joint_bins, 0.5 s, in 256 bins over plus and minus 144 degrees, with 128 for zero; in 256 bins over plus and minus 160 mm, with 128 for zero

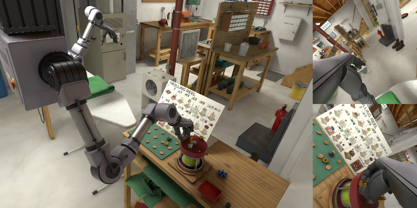R joints -2 31 120 15 -75 -1, 477 -419 161, 11 -30 -95, 98 18 5, 15, tips 15 32 123, 22 62 124, 5 62 124, -11 40 60, -27 38 54. L joints 53 27 97 28 -112 3, 592 425 415, 0 0 -100, -100 0 0, 96, tips 15 12 123, 26 -105 124, 5 -106 125, -16 -106 122, -40 -102 103. Torso joints 804. Base. Camera -188 -869 805, 61 61 -51, 73 -68 7

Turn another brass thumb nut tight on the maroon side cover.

144 109 108 87 109 160 2 127 118 132 129 133 131 128 132 130 128 129 126 128 129 126 128 128 128 128 128 128 255 128 128 128 128 128 128 128 128 128 128 128 128 128 128 128 128 128 128 128
